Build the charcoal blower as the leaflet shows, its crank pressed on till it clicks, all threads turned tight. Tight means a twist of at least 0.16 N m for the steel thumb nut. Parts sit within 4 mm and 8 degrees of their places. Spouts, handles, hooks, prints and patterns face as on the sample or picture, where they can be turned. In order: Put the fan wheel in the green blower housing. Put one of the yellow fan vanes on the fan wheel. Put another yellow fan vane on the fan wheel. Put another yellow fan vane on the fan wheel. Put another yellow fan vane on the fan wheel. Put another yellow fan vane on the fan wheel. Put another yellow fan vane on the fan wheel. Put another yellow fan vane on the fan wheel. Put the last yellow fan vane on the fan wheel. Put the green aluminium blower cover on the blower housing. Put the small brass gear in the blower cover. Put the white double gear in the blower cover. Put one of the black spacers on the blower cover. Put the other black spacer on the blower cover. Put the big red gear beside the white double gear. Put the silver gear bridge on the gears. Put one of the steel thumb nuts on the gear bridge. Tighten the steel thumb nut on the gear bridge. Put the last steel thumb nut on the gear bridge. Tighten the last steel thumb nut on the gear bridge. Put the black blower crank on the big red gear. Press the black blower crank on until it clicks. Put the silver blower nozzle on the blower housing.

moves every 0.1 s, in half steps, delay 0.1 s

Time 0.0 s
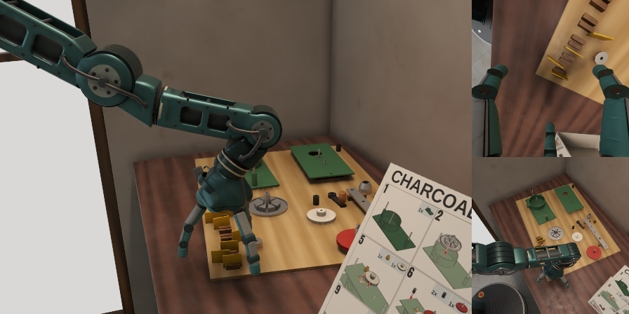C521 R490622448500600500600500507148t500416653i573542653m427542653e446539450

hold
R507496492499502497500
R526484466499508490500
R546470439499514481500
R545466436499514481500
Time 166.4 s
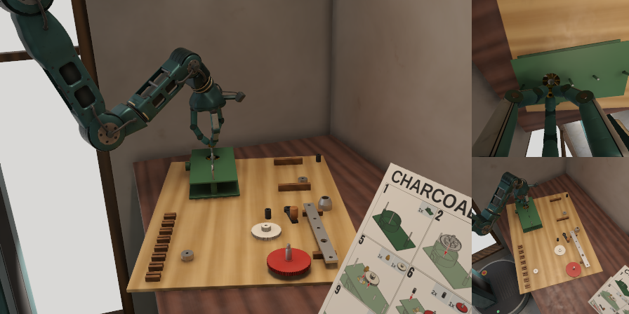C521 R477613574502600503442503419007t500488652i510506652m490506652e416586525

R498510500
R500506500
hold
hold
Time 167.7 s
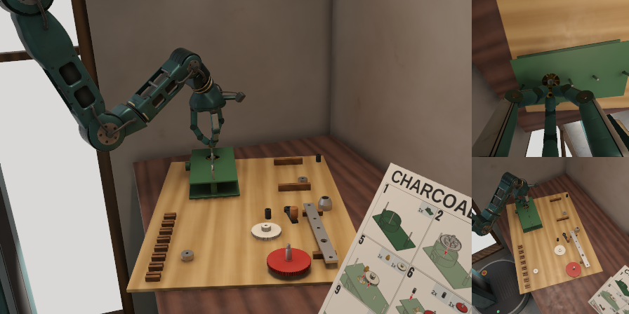C521 R476612573502600503442503419007t500488652i510506652m490506652e416586525

hold
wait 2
R500502500
R500504500
R500508500498500500500
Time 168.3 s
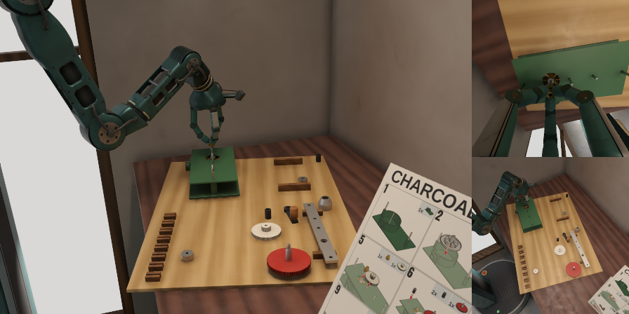C521 R476611573502600503442503419007t500488652i510506652m490506652e417586525

R500510500
R500510500
R500510500
R500508500
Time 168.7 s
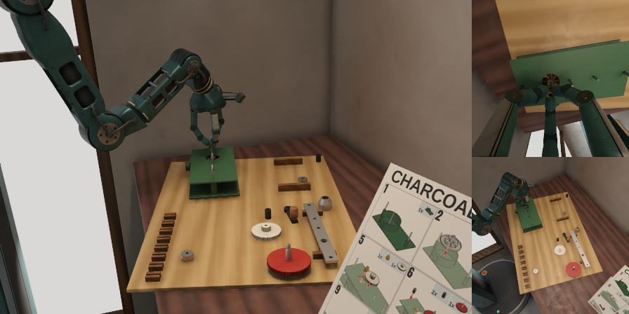C521 R476613573502600502442503419007t500488652i510506652m490506652e416586525

R500506500
hold
hold
hold
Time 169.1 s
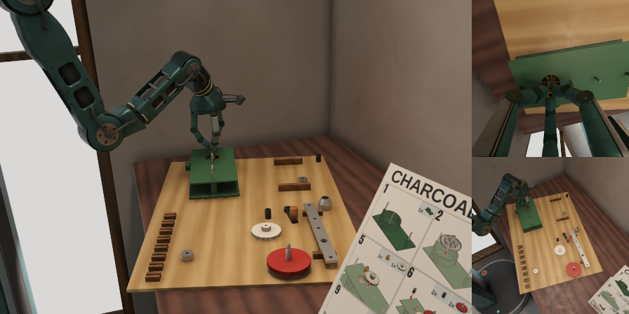C521 R476615574502600502442503419007t500488652i510506652m490506652e416586525

R500504500
R500510500
R500518500
R500522500
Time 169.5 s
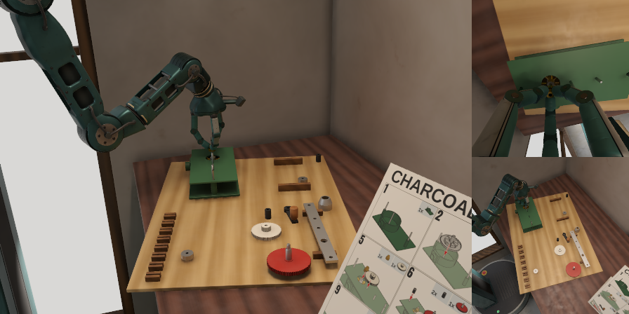C521 R476616574502600502442503419007t500488652i510506652m490506652e415586524

R500524498
R500520500
R500512500
hold
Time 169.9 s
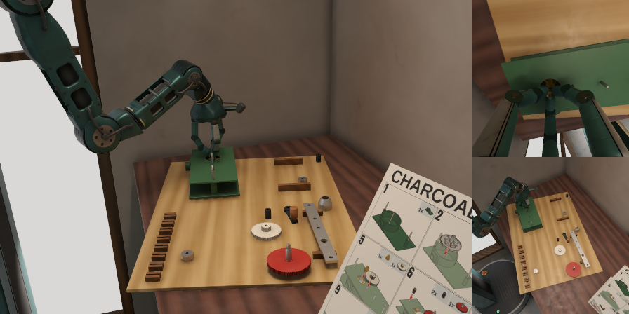C521 R476620574502600502442503419007t500488652i510506652m490506652e414587523

R500502500
Ri487491492
Ri487491492
Ri487491492
Rt500508496i490493494m509495494
Rt500503499i497498498m503498498
R500500500t500499500i501500500m499500500
hold
Rt500498500i501501500m499501500
Rt500498500i502501500m498501500
R500498500t500494500i505503500m495503500
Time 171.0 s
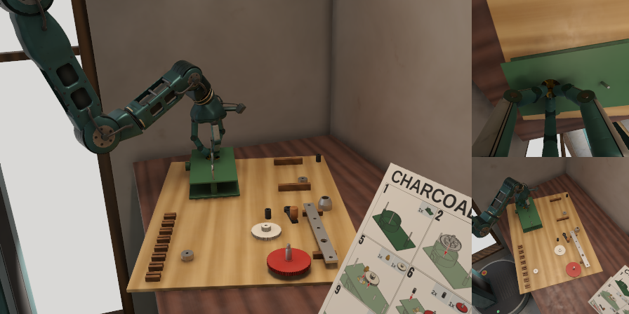C521 R476621573502600502442503419012t500485652i513507653m488507652e414587523

R500494500t500492500i508504500m492505500
R500486500
R502476498
R503468493500502500500
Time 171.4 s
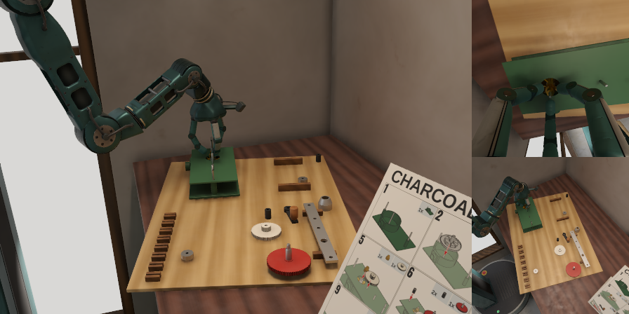C521 R476619573502600502442503419028t500478653i519511653m481511652e414587524

R508466481500504500500
R512468468500506500500
R520478449500510502500
R525490431500516502500
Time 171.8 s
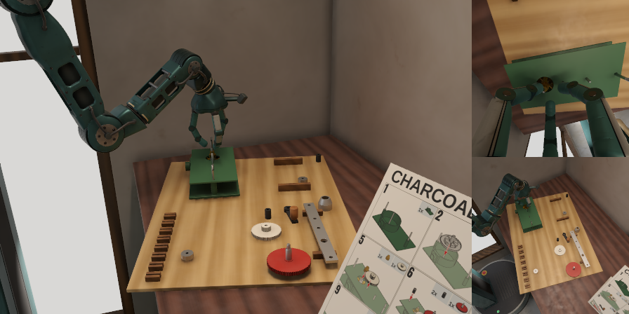C521 R478612569502600502439503421029t500477653i520512653m480512652e416586524

R532504414500520502500
R537514401500522500500
R540522394498522500500
R541524392498524502500
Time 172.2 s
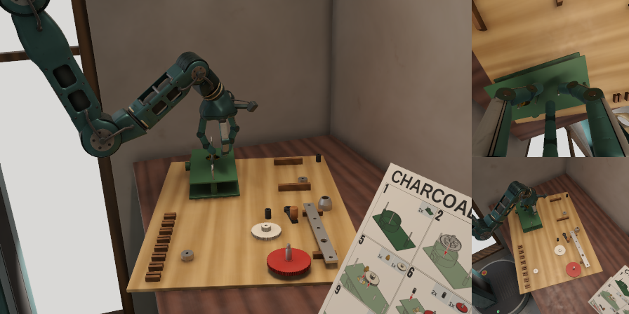C521 R486614547502600502427503432030t500477653i520512653m480512652e417587517

R541524392498524502500
R543524392498524500500
R543524392498524500500
R540524394498522500500
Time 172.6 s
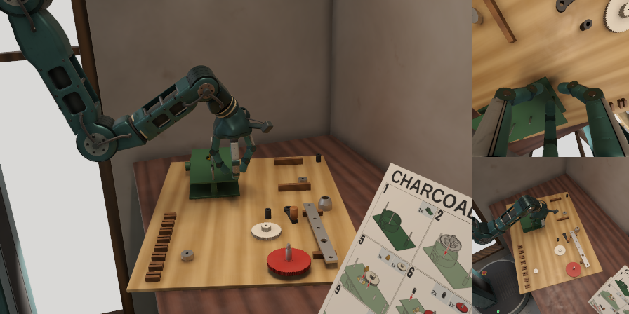C521 R495619524501600501416501446030t500477653i520512653m480512652e419587511

R540524394498522500500
R540524394498522500500
R539522397498520500500
R536520405498516500500
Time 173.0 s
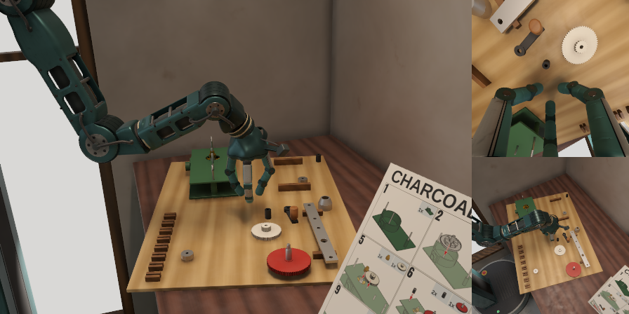C521 R503624502500600501409501460030t500477653i520512653m480512652e424584504

R531516420498512500500
R524512437498510500500
R516510456498508500500
R509506473
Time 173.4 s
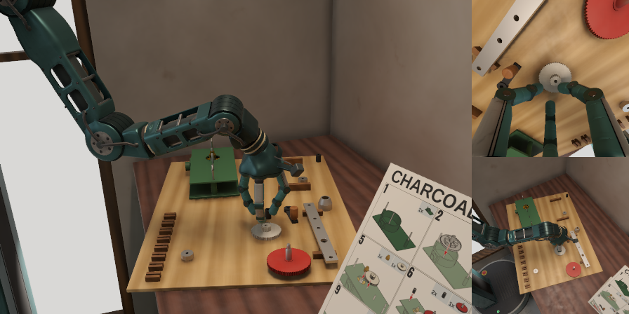C521 R509627488500600500406500467030t500477653i520512653m480512652e429582499

R504502489500502500500
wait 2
R500500500
R500502500
R500508498
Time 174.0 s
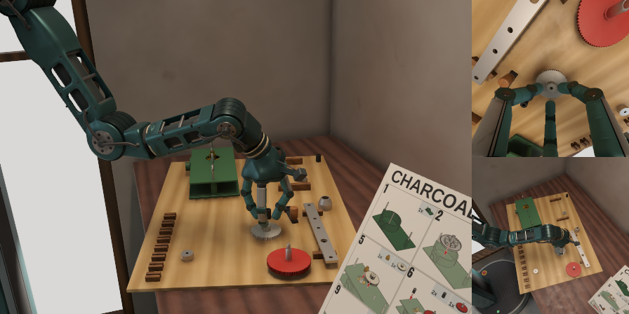C521 R509627486500600500405500468030t500477653i520512653m480512652e430581498

R499516496
R499520496
R498518500
R500510500
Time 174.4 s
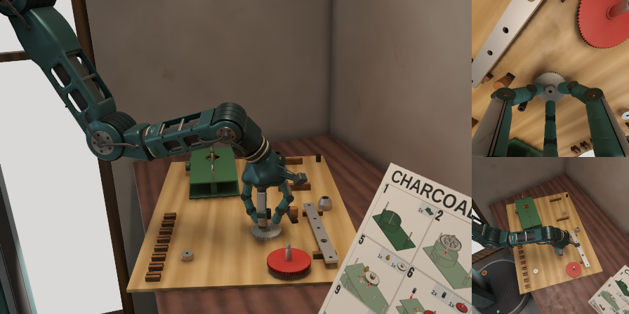C521 R509631486500600500405500468030t500477653i520512653m480512652e430582498

hold
hold
hold
R500502500t500505500i495497500m504498500
hold
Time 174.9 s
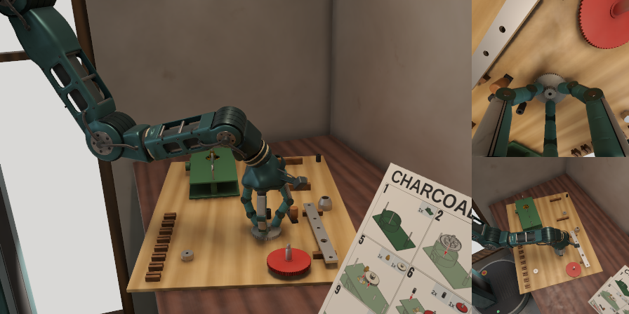C521 R509632486500600500405500468028t500478653i519511653m480511652e430582498

Rt500505500i495497500m504498500
Rt500505500i495497500m504498500
Rt500505500i495497500m504498500
Rt500505500i495497500m504498500
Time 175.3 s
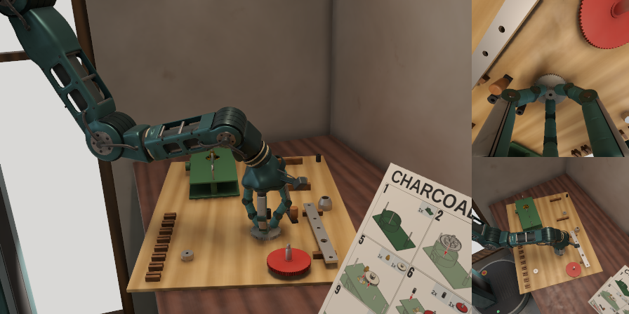C521 R509632486500600500405500468017t500484653i514508653m484509652e429582498

Rt500502499i497499498m501499499
Rt500506497i492495495m507496496
R500496500t500511494i486492491m514492492
R500488500t500513493i483490490m517490490
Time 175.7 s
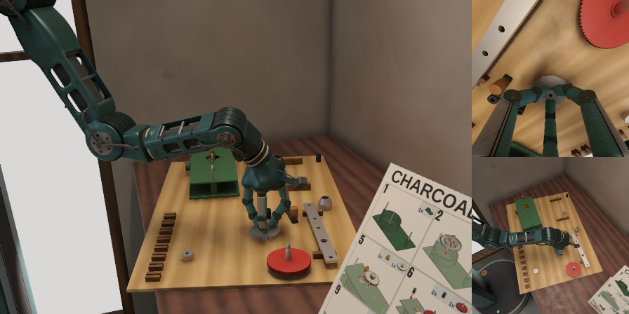C521 R509632486500600500405500468013t500486652i512507652m486508652e429582498

R500474500
R500464502
R499454508498498500500
R495450515498496500500
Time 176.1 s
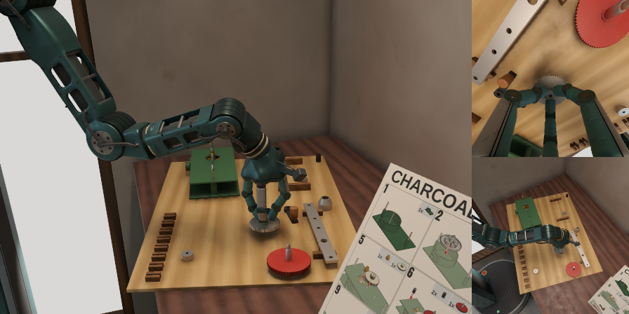C521 R509625486500600500405500467012t500487652i512507652m486508652e430581498

R488450530500492500500
R479454547502488502500
R471462566500484502500
R467470579500480500500
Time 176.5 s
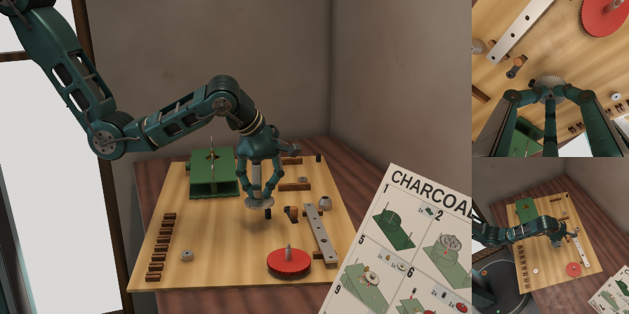C521 R505615495500600499408500460012t500487652i512507652m486508652e429582501

R460478594500476500500
R459482602502472500500
R456486604502470502500
R456484604500470502500
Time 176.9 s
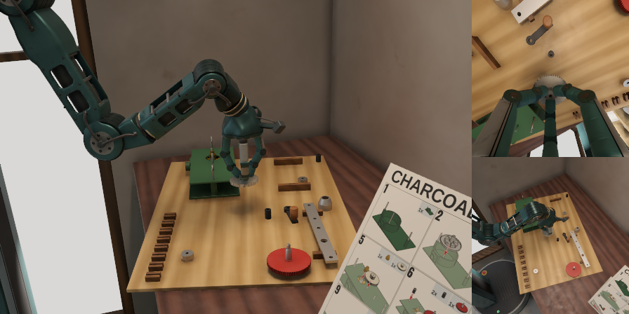C521 R498611513501600500416500445012t500487652i512507652m486508652e425584506

R456484606500468500500
R458484606502468500500i484492491
R456486604502468502500
R456486604502466502500
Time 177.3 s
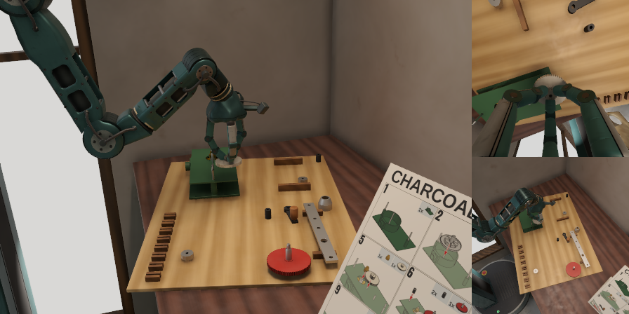C521 R487608538500600499433500425012t500487652i512507652m486508652e421586515

R459488598502468500500
R465492589502470500500
R470500574502476500500i484492491
R475508558500482500500i484492491
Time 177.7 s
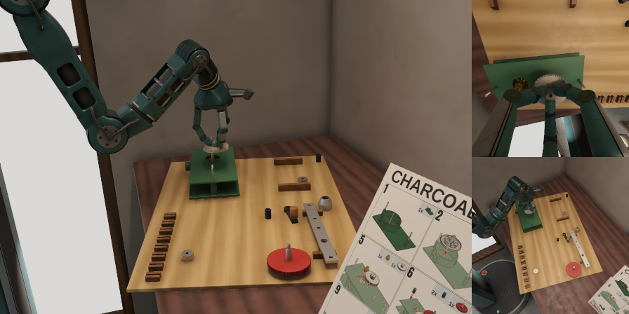C521 R480606557500600500451500413012t500487652i512507652m486508652e420585521

R482514539500488500500i484493491
R489516524502492500500i484493491
R496514511502496500500i484493491
R499510504i484493491
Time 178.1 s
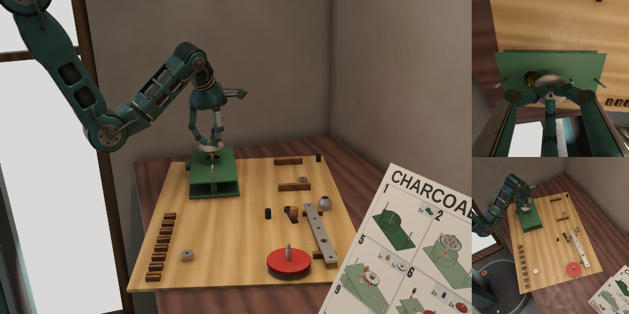C521 R477609563500600500457500410012t500487652i512507652m486508652e419586522

Ri484493491m517490490
Ri484493491
Ri484493491
R500500500i484493491
Ri484493491
R500502500i484493491
R502504500i484493491
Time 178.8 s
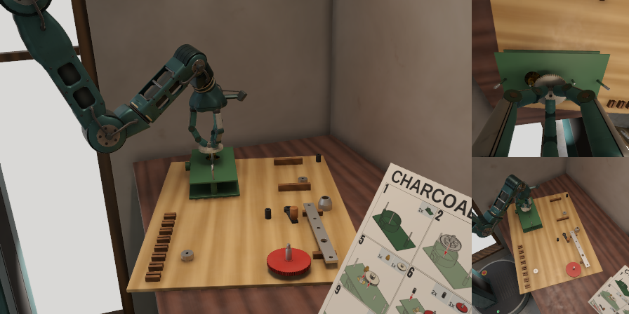C521 R477610563500600500457500410012t500487652i512507652m486508652e418586522

R502508500500500502500i484493491
R504512501i484493491
R502512500i484493491
R500512500i484493491
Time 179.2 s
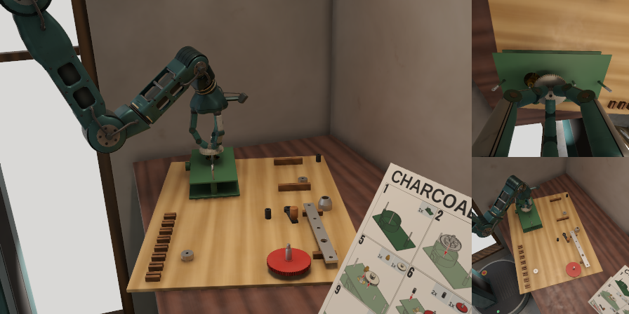C521 R478612563499600500457500410012t500487652i512507652m486508652e418586522

R500510500i484494491
R500506500i484494491
R500502500i484494491
Ri484494491
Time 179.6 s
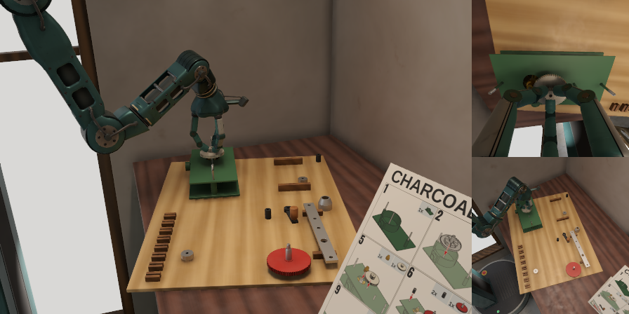C521 R478614563499600500457500410012t500487652i512507652m486508652e418586521

Rt499511494i484494491
Rt499511494i484494491
R500500500t499511494i484494491
R500504500i484494491
R500510500i484494491
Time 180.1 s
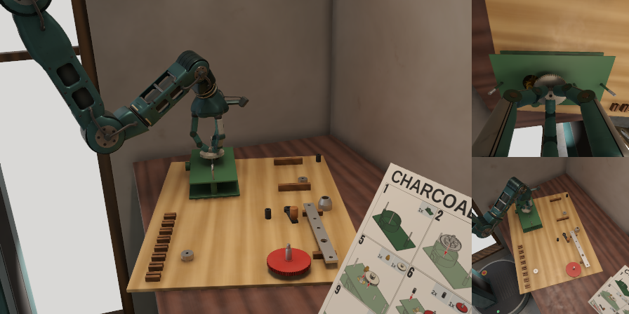C521 R478614563499600500457500410012t500487652i512507652m486508652e417586521

R500518500t499511495i484494492
R500524500t499511495i484494492
R500524500i484494491m517490489
R500520500t499511494i484494491
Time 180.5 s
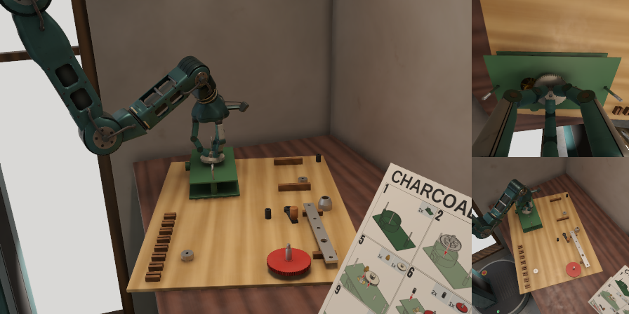C521 R478619563499600500457499410012t500487652i512507652m486508652e416587521

R500512500t499511494i483494491
R500506500t499509495i486496493m514492492
Rt499508496i488497494m513492493
Rt499509496i486496494m514491492
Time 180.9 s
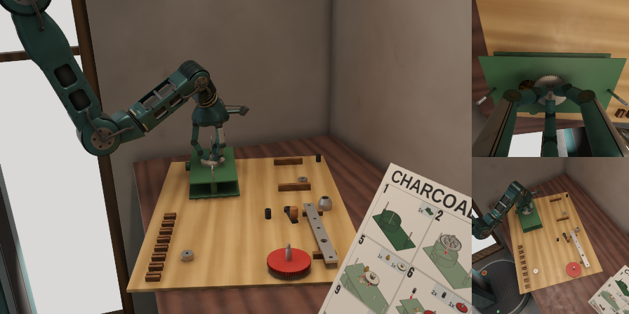C521 R478620563500600500457500410012t500486652i512507652m486508652e415587520

Rt499511495i485495492m516490490
Rt499511495i484494492m517490490
Rt499509496i488496494m513492493
R500502500t500503499i496499498m505497498
Rt500499500i501500500m499500500
Rt500498500i501501500m499501500
Rt500498500i501501500m499501500
Rt500497500i502501500m498501500
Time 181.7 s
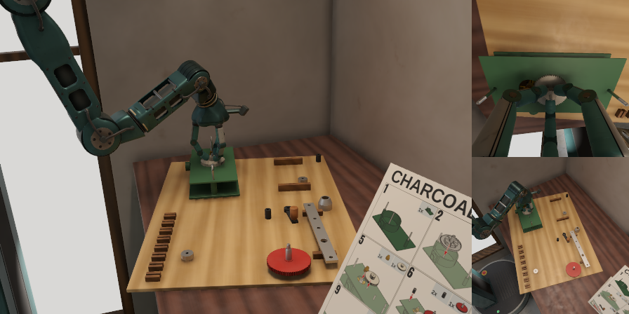C521 R478620563500600500457500410016t500484652i514508652m484509652e415587520

R500500500t500495500i504502500m496502500
R500492500t500495500i504503500
R500482500t500496500m497502500
R500476500m499500500
R500476500m501499500
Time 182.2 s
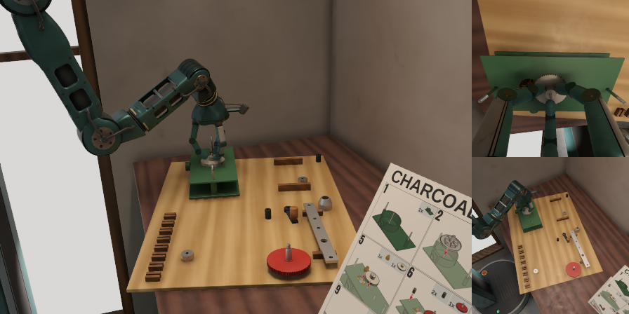C521 R478618563500600500457500410025t500479652i517510652m481511652e416587521

R500484500
Rt500500501
hold
Ri501500500
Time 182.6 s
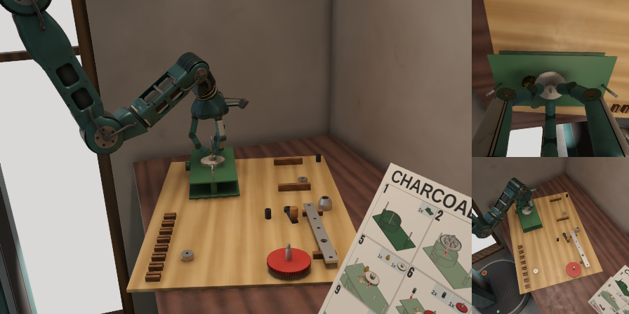C521 R478615563499600500457500410025t500479653i518510652m482511652e417586521

Rm499500501
R503498496m500500501
R506496491500502500500
R512496480500506500500
R519498465500510500500
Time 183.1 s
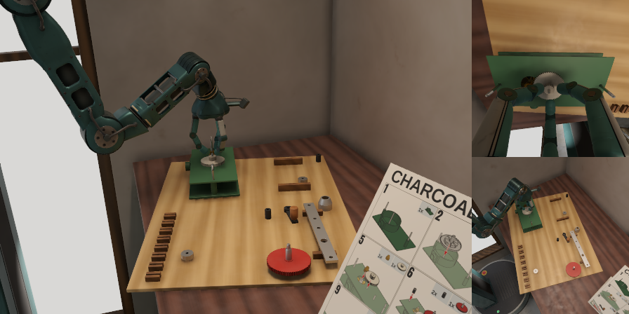C521 R479615561499600500455500411026t500479653i519511652m482511653e418586521

R528504446500514500500
R537508432500520500500
R546516419500524500500
R553520410498526500500
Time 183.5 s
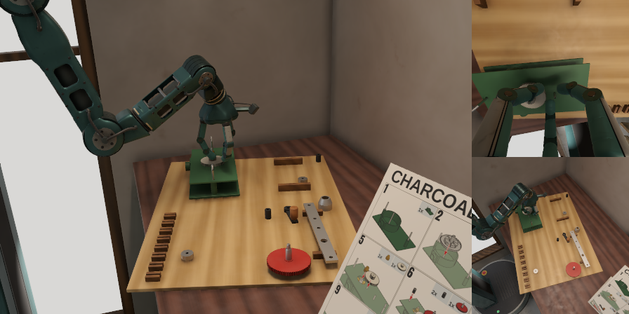C521 R486616548499600500443500418026t500479653i519511652m482511653e419586517

R556524405498526500500
R557524401498526498500
R555524402500524498500
R555524402500524498500
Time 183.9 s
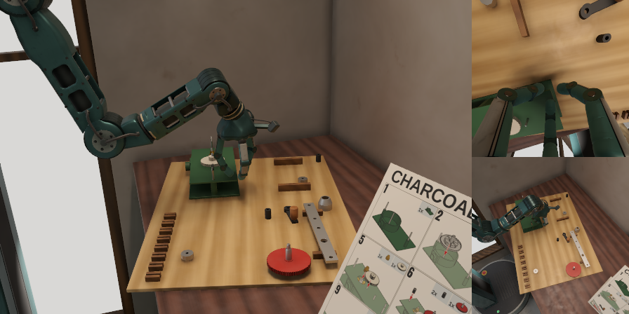C521 R498621527499600500429500429026t500479653i519511652m482511653e424585511

R552522408498522500500
R548522415498520500500
R539518430498516498500
R531514445498512498500
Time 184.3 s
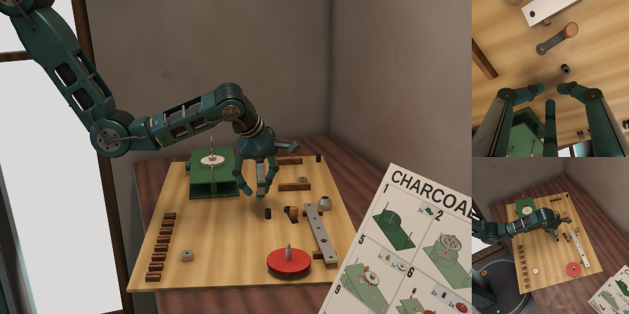C521 R508626510499600500420500440026t500479653i519511652m482511653e430582505

R521508461498510498500
R515504476
R506502489500502500500
hold
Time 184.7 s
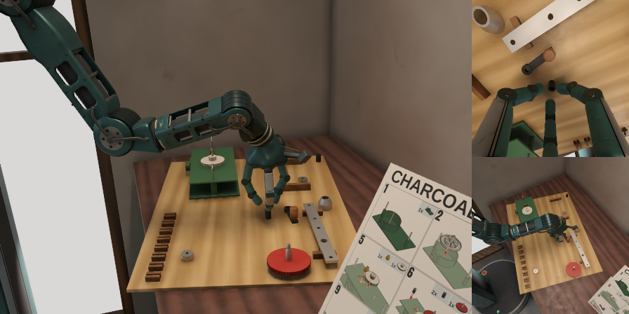C521 R511627504500600500417500444026t500479653i519511652m482511653e432581503

R500500500
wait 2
R500504500
R498512498
R498520498
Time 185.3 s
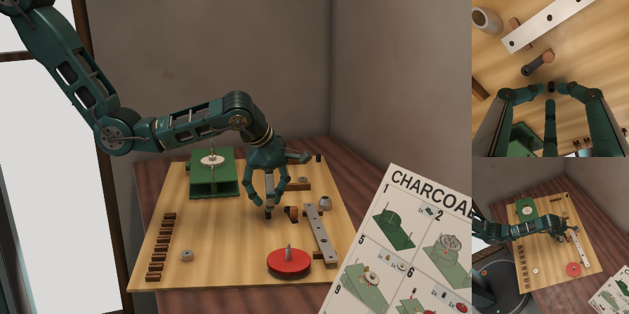C521 R511628504500600500417500444026t500479653i519511652m482511653e432581503

R498524498
R500522498
R500516498
R500508500
